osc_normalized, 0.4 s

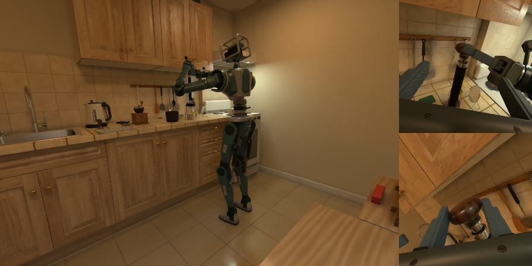R 597 11 1412, 85 50 17, 53 -77 -36, 48. L 502 114 1421, 72 -69 -9, -70 -72 0, 104. Base. Camera -860 1370 1152, 69 -70 -20, -72 -70 -3

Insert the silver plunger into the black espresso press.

[0.001, -0.001, -0.058, 0.000, 0.000, 0.000, 0.29, 0.000, 0.000, 0.000, 0.000, 0.000, 0.000, -0.89, 0.000, 0.000, 0.000]
